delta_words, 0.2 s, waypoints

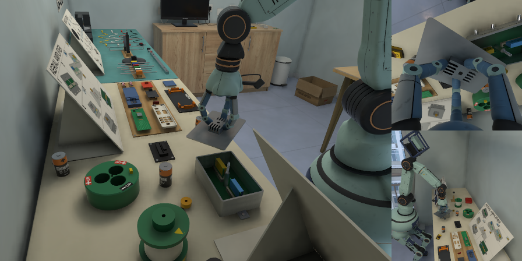R 87 339 625, -1 100 0, -46 0 -89, 35, tips 0 -27 145, 22 11 146, -22 12 146. Base. Camera 1287, 3 51 86, 100 -6 0

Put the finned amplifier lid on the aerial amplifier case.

R right 5 near 41 ccw 23 close 15t500510496i480493491m519493491 B500500500
